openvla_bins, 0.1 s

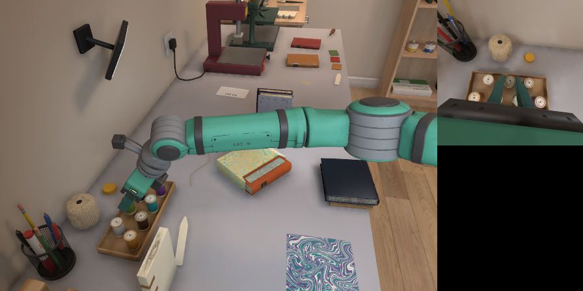R -231 141 801, -49 57 66, 30 -60 74, 28. Camera 658, -4 -78 -62

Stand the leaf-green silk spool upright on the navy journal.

128 121 123 128 128 128 39
